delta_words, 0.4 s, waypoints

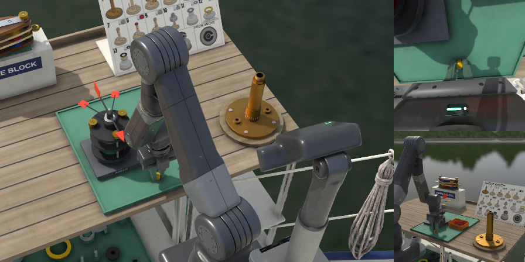R -16 1555 1164, 0 100 0, 89 0 45, 15. Base. Camera 1580, 5 76 65, 100 -6 0

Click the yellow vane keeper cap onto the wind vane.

R left 29 up 151 away 17 cw 15 close 14 B500500500
